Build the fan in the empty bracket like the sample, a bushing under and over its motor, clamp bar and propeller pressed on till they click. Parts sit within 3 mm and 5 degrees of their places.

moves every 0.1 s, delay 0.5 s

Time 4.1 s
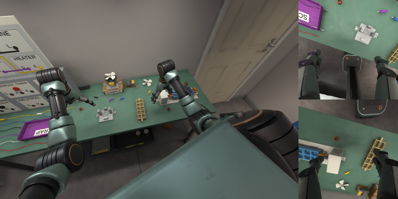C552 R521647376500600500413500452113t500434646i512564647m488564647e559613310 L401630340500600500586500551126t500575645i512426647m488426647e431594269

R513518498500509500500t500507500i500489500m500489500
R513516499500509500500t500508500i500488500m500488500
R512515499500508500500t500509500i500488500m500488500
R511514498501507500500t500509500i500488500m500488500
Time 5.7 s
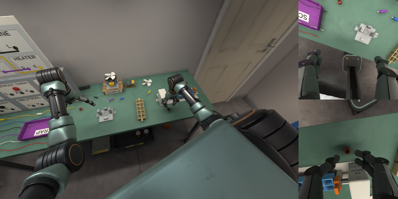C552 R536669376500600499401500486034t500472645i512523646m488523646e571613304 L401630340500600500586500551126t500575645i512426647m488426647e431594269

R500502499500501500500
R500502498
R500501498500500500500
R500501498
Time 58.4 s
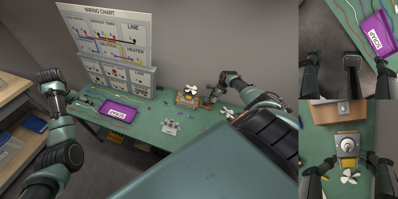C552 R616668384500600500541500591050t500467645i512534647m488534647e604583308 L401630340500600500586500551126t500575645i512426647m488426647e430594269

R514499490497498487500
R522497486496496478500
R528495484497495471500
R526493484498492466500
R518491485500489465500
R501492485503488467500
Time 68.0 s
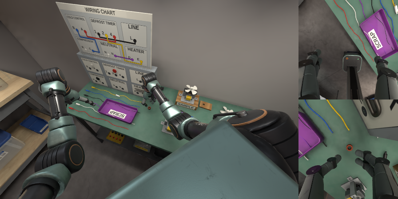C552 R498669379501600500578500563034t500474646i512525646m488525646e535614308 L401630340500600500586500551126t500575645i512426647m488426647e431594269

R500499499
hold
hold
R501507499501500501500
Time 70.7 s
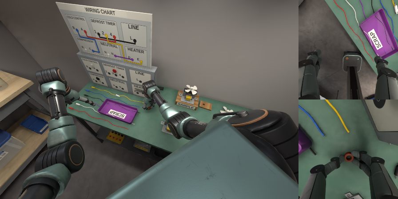C552 R498683379500600500577500564016t500483645i512515646m488516646e534614308 L401630340500600500586500551126t500575645i512426647m488426647e431594269

R506501489i500494498
R503506494m500493498
R501506497i500493498
R500503499
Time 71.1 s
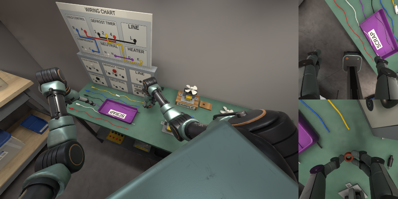C552 R500674377500600501577500564015t500483645i512515646m488515646e537616305 L401630340500600500586500551126t500575645i512426647m488426647e431594269

R500500499t500508497m500493497
Rt500509497i500493497m500492497
hold
hold
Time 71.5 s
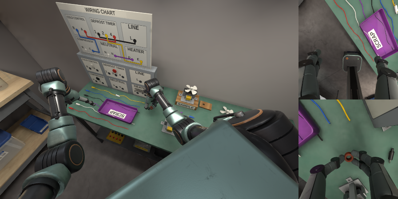C552 R502675373500600501577500564014t500483644i512515646m488515646e540618302 L401630340500600500586500551126t500575645i512426647m488426647e431594269

R508494492501496500500
R517488484501492500500
R527482475501489500500
R532478470501487500500
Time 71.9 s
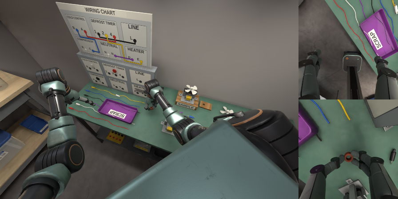C552 R502675373500600500577500564014t500483644i512514646m488514646e540618302 L401630340500600500586500551126t500575645i512426647m488426647e431594269

R536477467501485499500
R537476466500484499500
R534478468500485499500
R532479471500486499500
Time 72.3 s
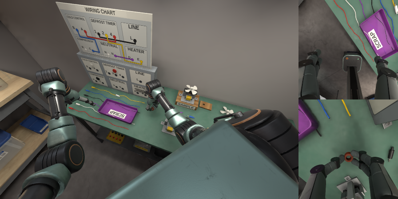C552 R507672369500600501572499569014t500483645i512514646m488514646e547621297 L401631340500600500586500551126t500575645i512426647m488426647e432594269

R528482474500488499500
R525485477500490499500
R520490481500491500500
R516493485500493500500
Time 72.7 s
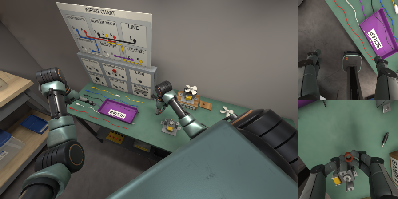C552 R521663356500600503556498583014t500483645i512514646m488514646e567621289 L401630340500600500586500551126t500575645i512426647m488426647e431594269

R512497488500495500500
R508501491500497500500
R503505495
R500506498
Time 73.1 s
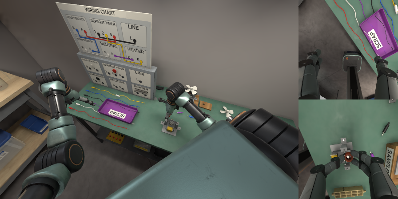C552 R532656346501600504541496591014t500483645i512514646m488514646e587613287 L401630340500600500586500551126t500575645i512426647m488426647e431594269

R500505499
R500503499
hold
hold
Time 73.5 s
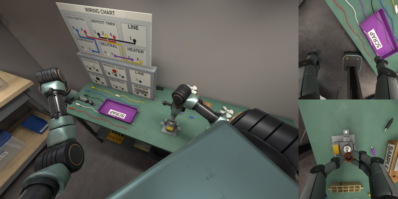C552 R537656342500600504535496594014t500483645i512514646m488514646e595608286 L401630340500600500586500551126t500575645i512426647m488426647e431594269

hold
R499499498500499500500
R498501498499499500500
R498507498
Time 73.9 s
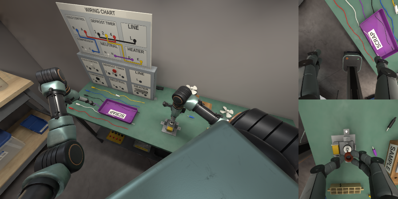C552 R537658342500600504535496594014t500483645i512514646m488514646e594609285 L401630340500600500586500551126t500575645i512426647m488426647e431594269

R499514499
R500517499
R500517498
R500515498
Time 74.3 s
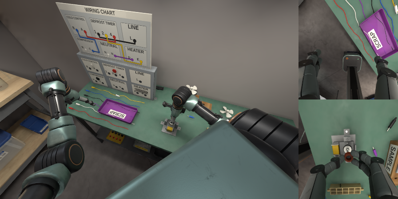C552 R536659342500600503534497594014t500483645i512514646m488514646e593610285 L401630340500600500586500551126t500575645i512426647m488426647e431594269

R500512499
R499509499
R499506499
R500503499
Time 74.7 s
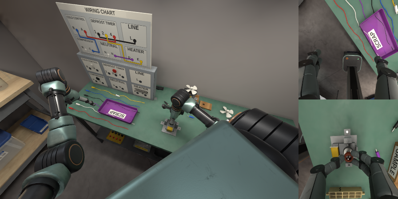C552 R536665342500600503534497594014t500483645i512514646m488514646e590613281 L401630340500600500586500551126t500575645i512426647m488426647e431594269

hold
hold
hold
Rt500505499i500496499m500496499
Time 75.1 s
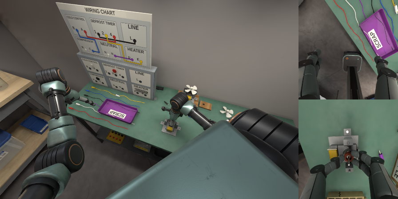C552 R536670342500600503534497594014t500483645i512514646m488515646e587615279 L401630340500600500586500551126t500575645i512426647m488426647e431594270

Rt500501500i500499500m500499500
Rt500499500i500502500m500502500
Rt500498500i500503500m500503500
Rt500497500i500504500m500503500
hold
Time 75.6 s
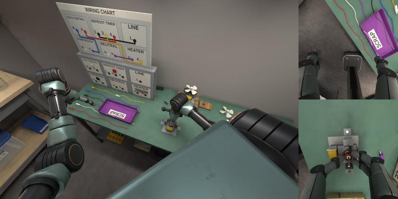C552 R536670342500600503534497594015t500483645i512514646m488515646e587615279 L401630340500600500586500551126t500575645i512426647m488426647e431594270

Ri500503500m500503500
hold
Rt500499500i500502500m500502500
hold
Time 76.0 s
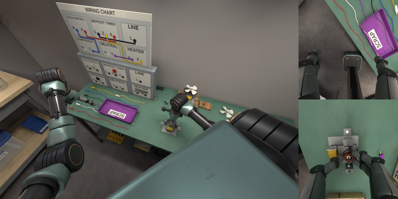C552 R536670342500600503534497594020t500480646i512517646m488517646e587615279 L401630340500600500586500551126t500575645i512426647m488426647e431594270

R500494498m500501500
R500486498
R500479499
R500477499
R499479499t500505500i500496500m500496500
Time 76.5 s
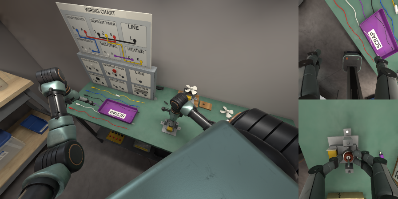C552 R536670342500600503534497594025t500478646i512521646m488520646e587615279 L401630340500600500586500551126t500575645i512426647m488426647e431594269

R500484498
R500489499i500496500m500496500
Rt500503499
Rt500501500
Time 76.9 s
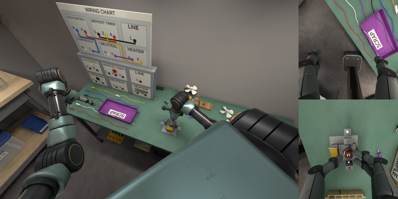C552 R536665342500600503534497594026t500478646i512521646m488521646e590612282 L401630340500600500586500551126t500575645i512426647m488426647e431594270

Ri500499500
hold
B501500505
B505499518
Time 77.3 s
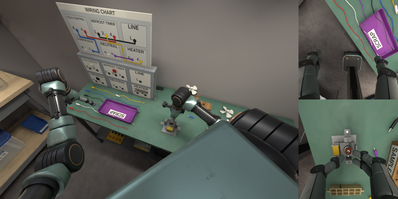C552 R536659342500600503534497594018t500482646i512518646m488517646e592610284 L401630340500600500586500551126t500575645i512426647m488426647e431594269

B511499535
R498499500500500499500 B517499552
B520499562
R497499500 B521499565
B520499560
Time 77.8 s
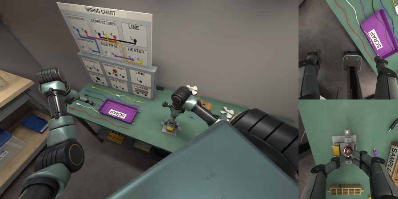C552 R536659342500600503534497594016t500483646i512516646m488516646e592610285 L401630340500600500586500551126t500575645i512426647m488426647e430594270

B516499548
B510499533
hold
hold
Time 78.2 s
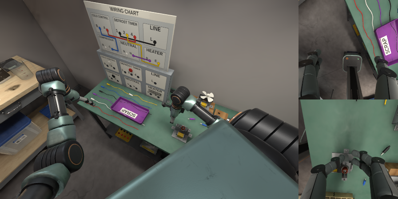C552 R536659342501600503534497594016t500483646i512516646m488516646e591611284 L401631340500600500586500551126t500575645i512426647m488426647e431594269

hold
hold
hold
hold
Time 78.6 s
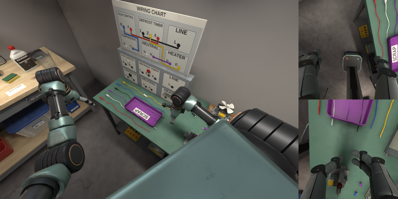C552 R537659341501600503534497594016t500483646i512516646m488516646e593610283 L402631340500600500586500551126t500575645i512426647m488426647e432594269

hold
hold
hold
R505504501498492500500
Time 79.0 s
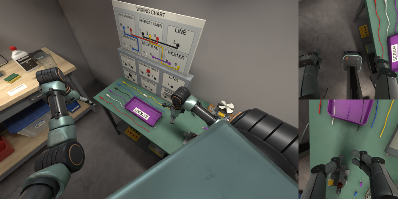C552 R536659342501600503534497594016t500483646i512516646m488516646e591611285 L401630340500600500586500551126t500575645i512426647m488426647e430594270

R511511504496482500500
R519518509493471501500
R526522511492464502500
R533522514492459505500
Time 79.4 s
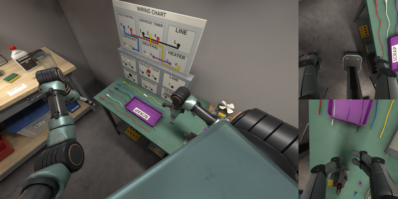C552 R536659342501600503534497594016t500483646i512516646m488516646e592611284 L401630340500600500586500551126t500575645i512426647m488426647e431594269

R538521515492458507500
R539517517495460508500
R536512517497464509500
R534507518500468509500
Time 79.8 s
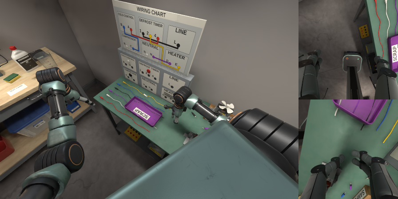C552 R543666345500600494498506600016t500483646i512516646m488516646e595607288 L401631340500600500586500551126t500575645i512426647m488426647e431594269

R532504521502471509500
R530501526505472509500
R529498530507473509500
R527497533509477509500
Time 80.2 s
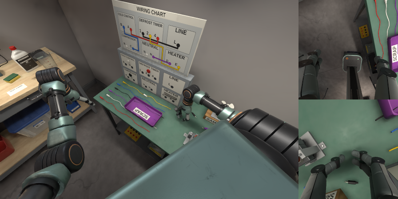C552 R558674352495599484446511583016t500483646i512516646m488516646e601599294 L401630340500600500586500551126t500575645i512426647m488426647e431594269

R525497534511481509500
R524497534512486510500
R523497532512491510500
R522497529512496509500
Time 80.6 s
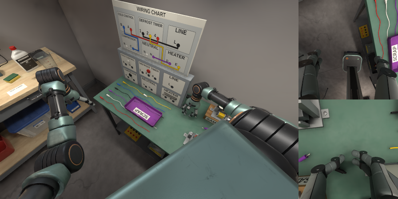C552 R571675363488598486417498556016t500483646i512516646m488516646e603594299 L401630340500600500586500551126t500575645i512426647m488426647e431594269

R520496526512500509500
R518495523511502508500
R513494518509503507500
R509494513507503506500
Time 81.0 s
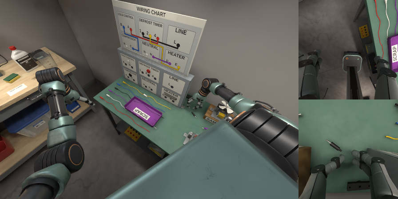C552 R580674376478597496409481537016t500483646i512516646m488516646e603591303 L401630340500600500586500551126t500575645i512426647m488426647e431594269

R506495508506502504500
R503496504504501502500
R501498500
hold
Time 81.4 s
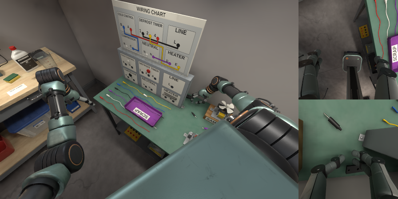C552 R588673388465593512413463533016t500483646i512516646m488516646e601589307 L401630340500600500586500551126t500575645i512426647m488426647e430594269

hold
hold
hold
hold
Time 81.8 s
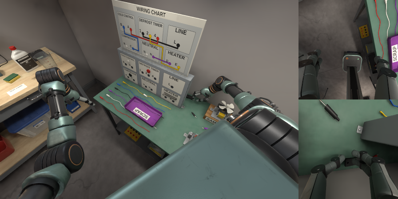C552 R589672391461591518415458532016t500483646i512516646m488516646e602589307 L401630340500600500586500551126t500575645i512426647m488426647e430594269

R499499497
hold
R499498498
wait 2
R495498506503501499500
R490498514506502498500
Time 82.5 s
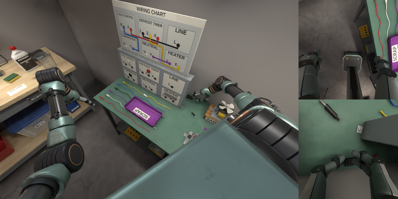C552 R589672391461591518415458532016t500483646i512516646m488516646e602589307 L401630340500600500586500551126t500575645i512426647m488426647e431594269

R484498521509503496500
R483499524510503496500
R484498523509503496500
R487499520507502497500
R491498514506501497500
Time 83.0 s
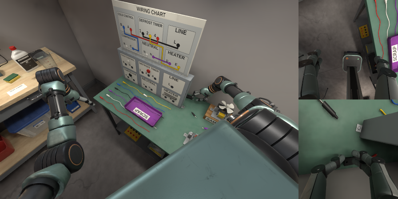C552 R587672394463590521415457532016t500483646i512516646m488516646e601590307 L401630340500600500586500551126t500575645i512426647m488426647e430594269

R494499509504501498500
R496498504
hold
hold
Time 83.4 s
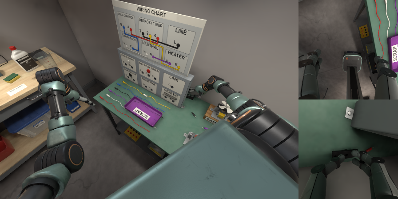C552 R581672404469589533414458530016t500483646i512516646m488516646e596593309 L401630340500600500586500551126t500575645i512426647m488426647e431594269

hold
hold
hold
hold
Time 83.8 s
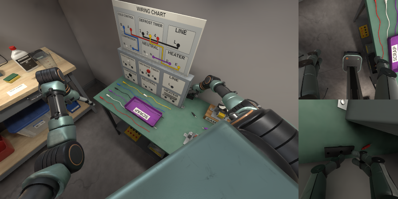C552 R580672407470588537414459529016t500483646i512516646m488516646e594595310 L401630340500600500586500551126t500575645i512426647m488426647e431594269

hold
hold
hold
R501498498
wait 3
R496504503502501499500
R494510506503501499500
R494513506503501499500
R496513504
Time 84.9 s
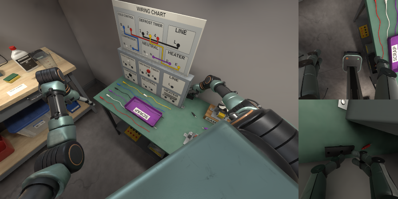C552 R580672407470588537414459529016t500483646i512516646m488516646e594594310 L401630340500600500586500551126t500575645i512426647m488426647e431594269

R498511501
R499509499501500500500
R500505498
R500503497
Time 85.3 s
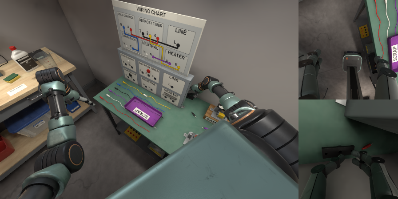C552 R579676409472587539413459529016t500483646i512516646m488516646e590597311 L401630340500600500586500551126t500575645i512426647m488426647e431594269

R502502493498500501500t500497501
R505501488496499501500t500496501
R509501483495499502500t500495502
R511500479494498503500t500493502
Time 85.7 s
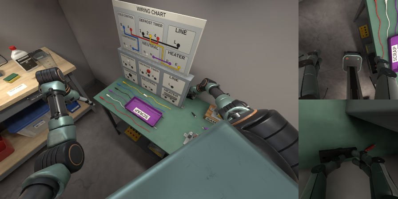C552 R578679410472587541413459528014t500485645i512516646m488516646e587598313 L401630340500600500586500551126t500575645i512426647m488426647e431594269

R513500477493498503500
R513500477493498503500t500492503
R512501477492498503500t500492503
R512501477492498503500t500491503
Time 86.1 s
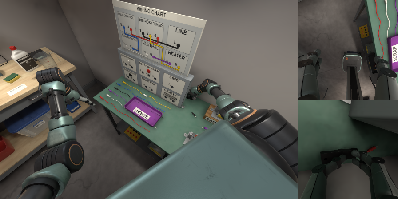C552 R580680407470588537414459529012t500487644i512516646m488516646e589598312 L401631340500600500586500551126t500575645i512426647m488426647e431594269

R511502478492498503500t500491503
R510502481493498503500t500490503
R507502485494499502500
R506501488496499501500t500489504 L500499499
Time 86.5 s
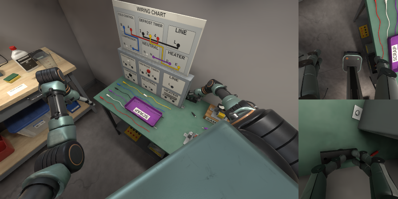C552 R585679399466590528415458530014t500486644i512516646m488516646e593595310 L401630340500600500586500551126t500575645i512426647m488426647e431594270

R503493492t500488504
R501484494
R501481497
R500483498t500502499
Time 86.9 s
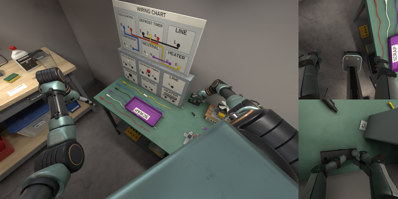C552 R588679393462590520415457532014t500486644i512516646m488516646e595594310 L401630340500600500586500551126t500575645i512426647m488426647e431594270

R499488497t500507498
R499492498t500507498
R499496498
Rt500503499
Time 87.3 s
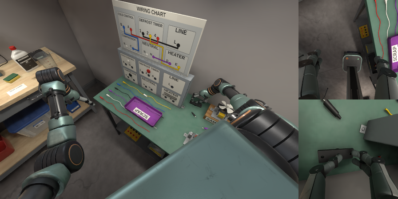C552 R589675391462591518415458532025t500475648i512516646m488516646e600591307 L401630340500600500586500551126t500575645i512426647m488426647e430594269

hold
hold
R500497498503489495500t500491500i500509500m500509500
R501496498506477489500t500484500i500516500m500516500
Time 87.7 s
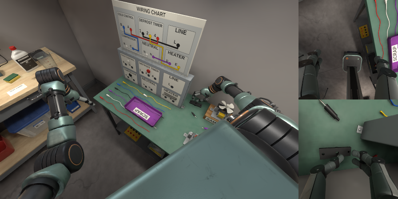C552 R589672391462591518415458532018t500481646i512516646m488516646e602589307 L401630340500600500586500551126t500575645i512426647m488426647e430594269

R502495498507467485500m500514500
R502495497507463483500
R502495497506459483500
R502495497504459484500
R502496498502458485500
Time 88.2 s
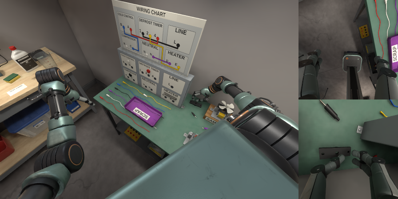C552 R589672391464592516411461522025t500478646i512520646m488521646e602589307 L401630340500600500586500551126t500575645i512426647m488426647e430594269

R502497498501459485500
R502498498500464488500
R501499498499469490500
R501501497498476492500
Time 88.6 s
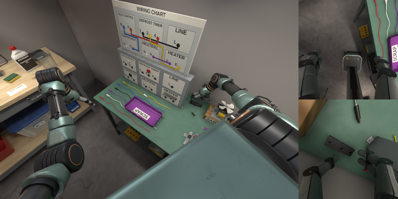C552 R591671390479597509406482470048t500467645i512532646m488532646e600589309 L401630340500600500586500551126t500575645i512426647m488426647e431594269

R501502498499483495500
R501505498499491498500
R500506498
R499505498
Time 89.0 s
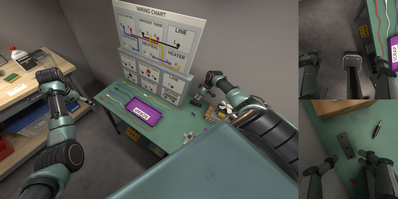C552 R592670390494600503434498425048t500467645i512532646m488532646e596592311 L401630340500600500586500551126t500575645i512426647m488426647e431594269

hold
hold
hold
R500499498
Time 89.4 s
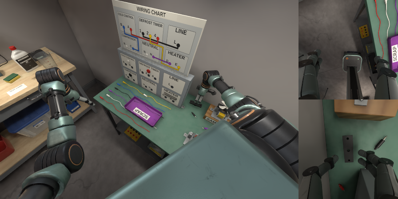C552 R593672390500600500451500413048t500467645i512532646m488532646e593594312 L401630340500600500586500551126t500575645i512426647m488426647e431594269

hold
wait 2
R500506498
R500514498500500499500
R500518498
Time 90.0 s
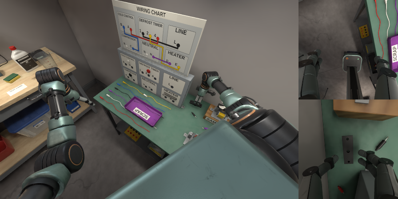C552 R593673390500600500451500413048t500467645i512532646m488532646e593594312 L401630340500600500586500551126t500575645i512426647m488426647e431594269

R499516498
R500513498
R500510498
hold
R499500498
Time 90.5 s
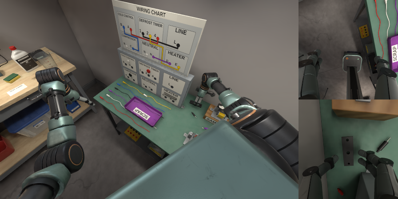C552 R593677390500600500451500413048t500467645i512532646m488532646e589596313 L401630340500600500586500551126t500575645i512426647m488426647e431594269

hold
Rt500508500i500492500m500492500
Rt500512500i500488500m500488500
Rt500512500i500488500m500488500
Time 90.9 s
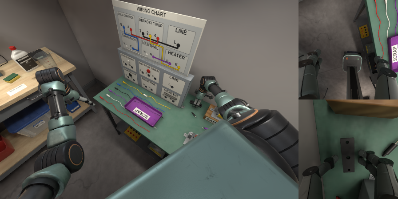C552 R593683389501600500451500413048t500467645i512532646m488532646e587597314 L401630340500600500586500551126t500575645i512426647m488426647e431594269

Rt500505499i500497499m500496499
Rt500516494i500488496m500488496
Rt500529485i500478491m500478491
R500492499t500533482i500474489m500474489
